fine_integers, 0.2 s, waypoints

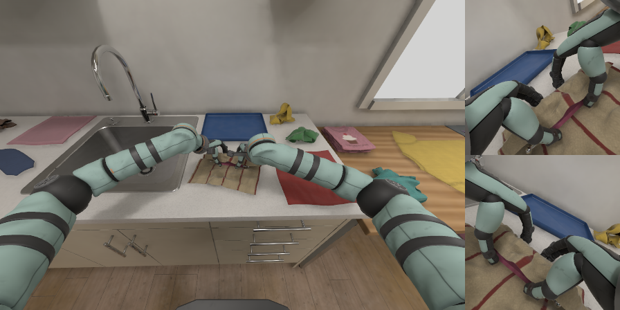R 585 -19 926, 7 34 -94, 100 -8 5, 41, tips 13 13 104, 18 67 105, 4 67 105. L 597 39 926, -8 -34 -94, -93 37 -6, 44, tips 13 -11 105, 18 -67 105, 4 -69 105. Base. Head 0 35. Camera 156 0 1361, 73 0 -68, 0 -100 0
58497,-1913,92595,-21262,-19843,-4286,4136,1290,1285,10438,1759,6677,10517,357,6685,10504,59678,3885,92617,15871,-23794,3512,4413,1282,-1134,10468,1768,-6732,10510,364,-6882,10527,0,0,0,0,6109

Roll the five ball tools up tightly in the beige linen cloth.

58434,-2000,92636,-21268,-20019,-4571,4060,1295,1334,10436,1759,6511,10539,357,6585,10503,59605,3979,92774,16159,-23745,3844,3983,1280,-1474,10464,1768,-6410,10507,363,-6703,10524,10,-6,2,6,6105
